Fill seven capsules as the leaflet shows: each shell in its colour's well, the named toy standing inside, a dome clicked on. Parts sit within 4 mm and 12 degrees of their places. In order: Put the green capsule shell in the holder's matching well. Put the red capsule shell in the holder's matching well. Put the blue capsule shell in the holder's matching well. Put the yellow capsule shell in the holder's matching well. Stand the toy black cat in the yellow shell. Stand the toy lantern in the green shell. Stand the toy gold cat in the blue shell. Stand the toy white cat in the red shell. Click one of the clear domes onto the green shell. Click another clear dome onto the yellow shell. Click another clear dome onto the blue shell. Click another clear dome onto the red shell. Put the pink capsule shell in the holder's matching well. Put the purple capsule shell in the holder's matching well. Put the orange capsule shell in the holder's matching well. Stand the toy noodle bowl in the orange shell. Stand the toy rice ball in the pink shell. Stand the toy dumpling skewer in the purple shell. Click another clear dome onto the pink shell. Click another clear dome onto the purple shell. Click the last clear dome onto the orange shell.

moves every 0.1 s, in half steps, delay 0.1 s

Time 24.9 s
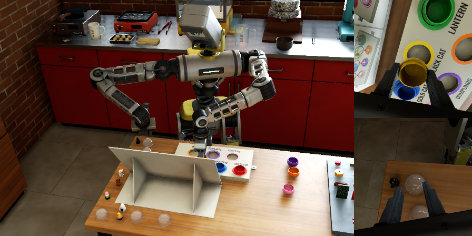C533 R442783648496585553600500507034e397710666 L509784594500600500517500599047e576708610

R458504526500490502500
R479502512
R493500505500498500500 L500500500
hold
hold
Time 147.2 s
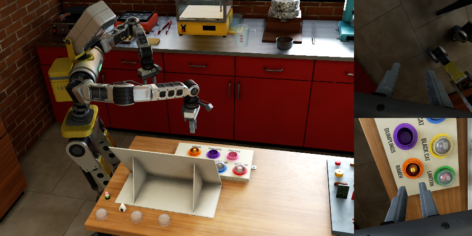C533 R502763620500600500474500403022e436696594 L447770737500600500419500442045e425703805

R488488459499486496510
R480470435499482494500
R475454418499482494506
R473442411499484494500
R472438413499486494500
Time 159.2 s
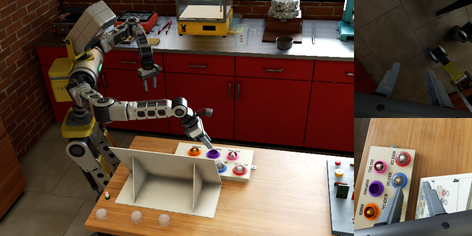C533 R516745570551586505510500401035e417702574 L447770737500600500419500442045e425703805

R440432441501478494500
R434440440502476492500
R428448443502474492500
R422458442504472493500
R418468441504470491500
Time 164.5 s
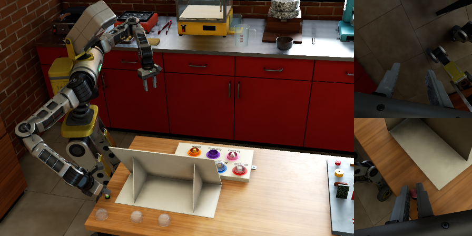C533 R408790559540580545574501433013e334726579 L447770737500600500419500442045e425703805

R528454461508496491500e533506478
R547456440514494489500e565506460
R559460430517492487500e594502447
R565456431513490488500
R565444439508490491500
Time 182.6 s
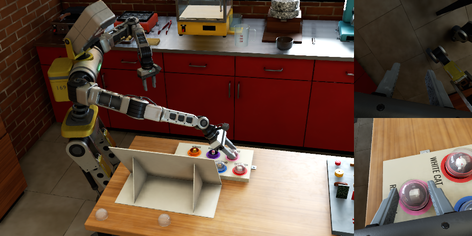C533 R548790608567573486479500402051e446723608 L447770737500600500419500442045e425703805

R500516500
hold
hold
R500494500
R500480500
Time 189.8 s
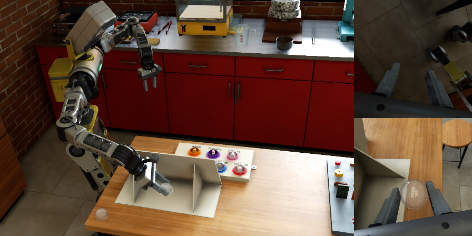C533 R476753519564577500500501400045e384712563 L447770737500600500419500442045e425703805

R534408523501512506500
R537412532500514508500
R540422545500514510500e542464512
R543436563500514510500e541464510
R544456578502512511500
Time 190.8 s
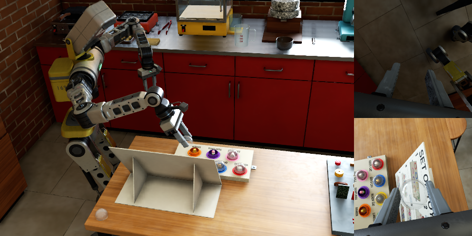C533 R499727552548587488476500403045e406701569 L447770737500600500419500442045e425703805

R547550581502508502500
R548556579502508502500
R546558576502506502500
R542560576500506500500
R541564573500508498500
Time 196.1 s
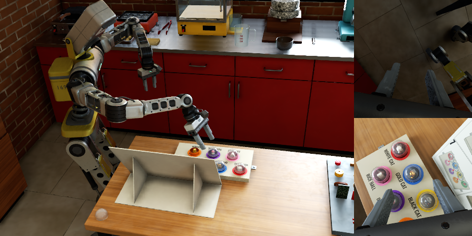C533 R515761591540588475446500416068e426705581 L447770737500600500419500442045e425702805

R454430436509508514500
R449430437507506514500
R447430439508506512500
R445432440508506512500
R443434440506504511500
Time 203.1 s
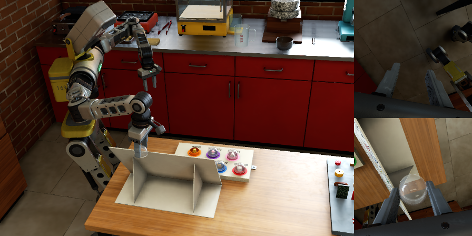C533 R454726541488599505463500407046e398694568 L447770737500600500419500442045e425703805

R565498582499500496500
R561516585499500496500
R557530585501502496500
R551542583501504496500
R547552581500504498500
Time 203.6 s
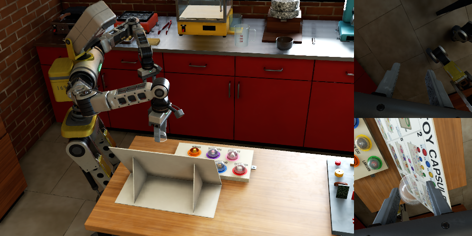C533 R471729564491600504463500407046e406691572 L447770737500600500419500442045e425703805

R543558580500504498500e524498513
R540564577500504498500e528502514
R538566575500506498500e532508514
R537570572
R537570572500504498500
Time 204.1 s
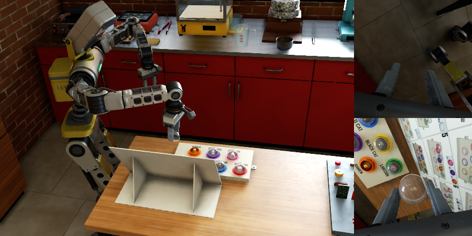C533 R483745585492600503459500409046e414692575 L447770737500600500419500442045e425703805

R537572571501504496500
R537572571499504496500
R535574568499504496500
R538574567499502494500
R538574565497502493500
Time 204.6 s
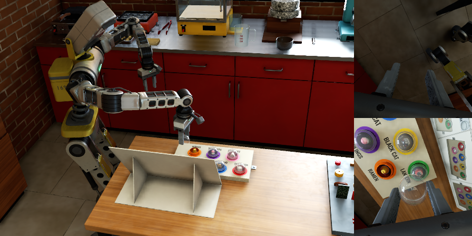C533 R492766604494600503456500410046e426697582 L447770737500600500419500442045e425703805

R538574565497502493500
R535566558497502493500e540518545
R528550544497500493500
R517530528499500496500
R508514512
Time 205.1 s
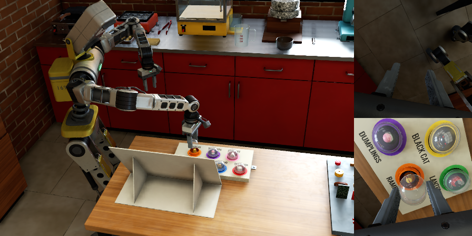C533 R501782619499600500455500411046e438703594 L447770737500600500419500442045e425703805

hold
hold
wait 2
R500514500
R500528500
R500532500
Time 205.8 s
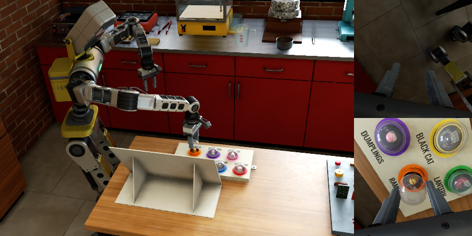C533 R502784620500600500454500411046e439704595 L447770737500600500419500442045e425703805

R502528500
R502522500
R500516500
R500520500
R498530500
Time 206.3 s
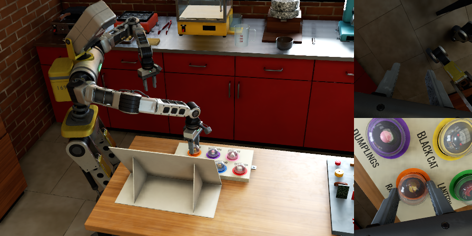C533 R502791620500600500455500411050e441708597 L447770737500600500419500442045e425703805

R500524500
hold
R498514498
R498504498
R498502500
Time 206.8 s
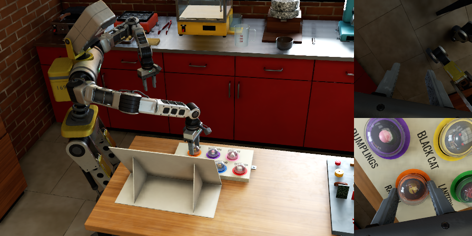C533 R502792620500600500455500411050e441708597 L447770737500600500419500442045e425703805

hold
hold
hold
R498502500500500500511
hold
hold
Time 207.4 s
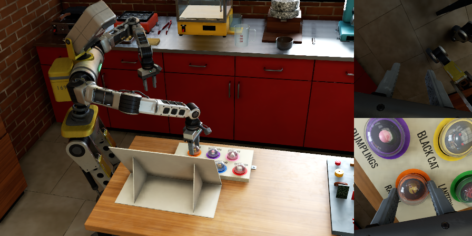C533 R502792620500600500455500411056e440708596 L447770737500600500419500442045e425703805

hold
R502496500
R502482500
R500464500500500500503
R496438501
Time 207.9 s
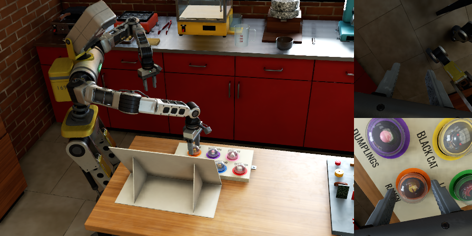C533 R502790620500600500455500411062e440708596 L447770737500600500419500442045e425703805

R489416504500500500505
R471412511
R451422519500500502505
R432442525
R416464532e460466468
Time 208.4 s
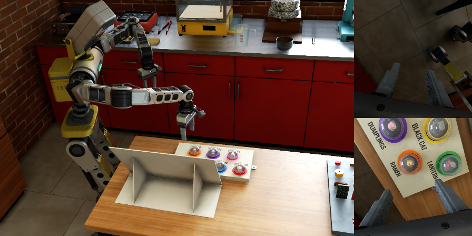C533 R494769623500600500455500411074e434697590 L447770737500600500419500442045e425703805

R410482533
R414494532
R434500526
R456502518
R478502510
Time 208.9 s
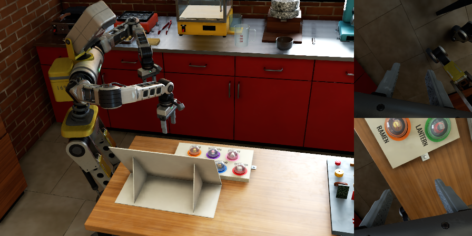C533 R473765632500600500455500411074e424692582 L447770737500600500419500442045e425703805

hold
hold
hold
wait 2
R498500500
hold
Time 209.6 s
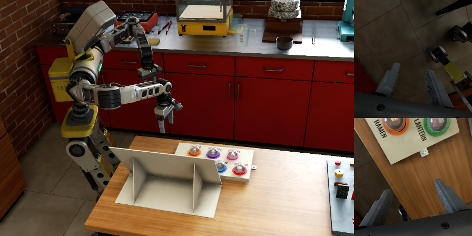C533 R472765632500600500455500411074e424692582 L447770737500600500419500442045e425703805

R500500500
hold
hold
hold
hold
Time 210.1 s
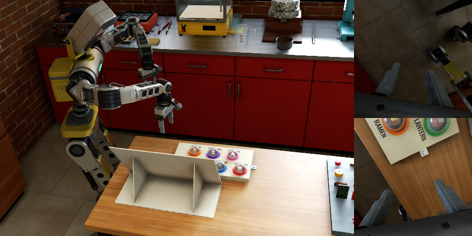C533 R472765632500600500455500411074e424692582 L447770737500600500419500442045e425703805

hold
hold
hold
hold
hold
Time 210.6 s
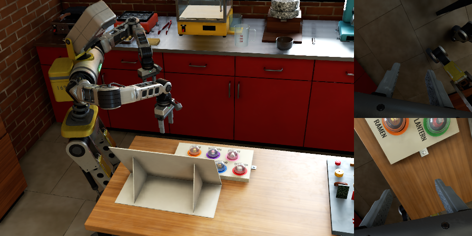C533 R472765632500600500455500411074e424692582 L447770737500600500419500442045e425703805

done
